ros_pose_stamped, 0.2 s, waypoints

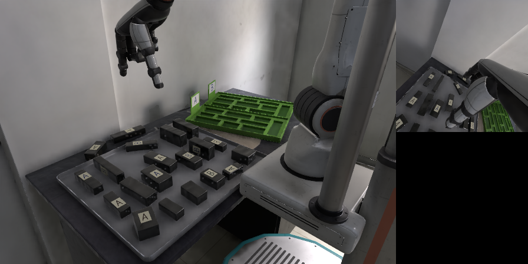R 421 336 369, 0 0 -100, 100 0 0, 97, tips 21 -16 175, 22 143 178, 9 62 105, -14 57 94, -30 55 86. Camera -193 732 573, 62 -63 -46, -71 -70 0
pose: {position: {x: 0.4214, y: 0.3359, z: 0.3689}, orientation: {x: 0.707, y: 0.707, z: -0.001, w: 0.000}}
gripper: {position: 0.0970}
thumb: {thumb_x: 0.0214, thumb_y: -0.0157, thumb_z: 0.1752}
index: {index_x: 0.0219, index_y: 0.1432, index_z: 0.1779}
middle: {middle_x: 0.0085, middle_y: 0.0619, middle_z: 0.1055}
ring: {ring_x: -0.0142, ring_y: 0.0566, ring_z: 0.0936}
little: {little_x: -0.0301, little_y: 0.0552, little_z: 0.0857}

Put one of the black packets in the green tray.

pose: {position: {x: 0.4216, y: 0.3357, z: 0.3652}, orientation: {x: 0.707, y: 0.707, z: 0.000, w: 0.000}}
gripper: {position: 0.0968}
thumb: {thumb_x: 0.0212, thumb_y: -0.0154, thumb_z: 0.1753}
index: {index_x: 0.0217, index_y: 0.1484, index_z: 0.1759}
middle: {middle_x: 0.0086, middle_y: 0.0619, middle_z: 0.1053}
ring: {ring_x: -0.0142, ring_y: 0.0568, ring_z: 0.0934}
little: {little_x: -0.0296, little_y: 0.0554, little_z: 0.0850}
